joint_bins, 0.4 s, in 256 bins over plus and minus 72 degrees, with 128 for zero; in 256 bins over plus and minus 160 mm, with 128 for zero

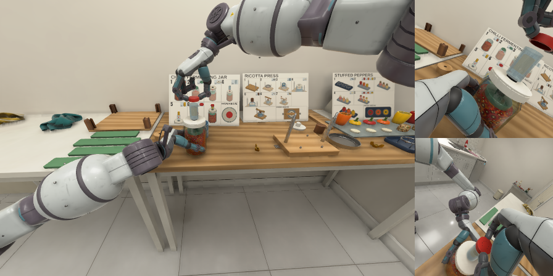R joints 151 5 -103 61 -29 81 108, 745 197 228, 0 0 -100, -56 83 0, 20, tips 25 31 133, 25 85 135, 9 56 78. L joints 65 57 -32 134 17 -66 126, 737 201 46, 61 -64 -47, -72 -69 0, 89, tips 22 0 155, 30 -109 155, 6 -110 155. Torso joints 270. Camera 267 22 380, 82 21 -53, 25 -97 0

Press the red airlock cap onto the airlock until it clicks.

128 128 128 129 128 127 128 10 128 128 128 128 128 128 128 128 128 128 128 128 128 128 128 128 160 128 128 128 128 128 128 128 128 128 128
